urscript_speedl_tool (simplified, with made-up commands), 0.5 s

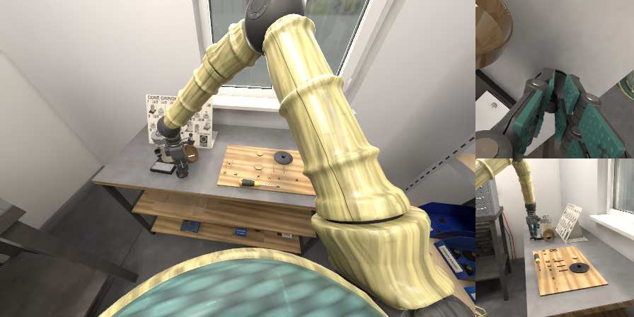R -273 578 532, -1 100 0, 34 1 -94, 13. Camera 666, 0 70 71, 100 0 0

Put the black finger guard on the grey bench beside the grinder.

speedl(in_tool([0.001, 0.001, 0.061, 0.00, 0.00, 0.00]), a=5)
rq_move(233)
